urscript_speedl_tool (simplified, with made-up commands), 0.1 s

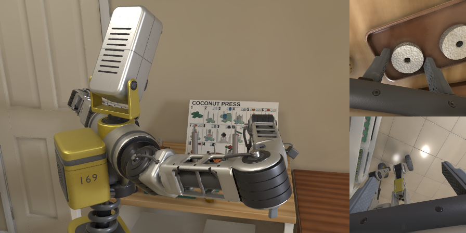R 205 505 837, 0 100 0, 37 0 -93, 110. L -220 700 1613, 0 100 1, 60 -1 80, 59. Base. Camera 720, -1 30 95, 100 3 0

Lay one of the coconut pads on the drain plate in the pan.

right: speedl(in_tool([0.000, 0.000, 0.000, 0.00, 0.00, 0.00]), a=5)
right: rq_move(0)
left: speedl(in_tool([0.000, 0.000, 0.000, 0.02, -0.04, 0.00]), a=5)
left: rq_move(119)
set_base([0.000, 0.000, 0.00])
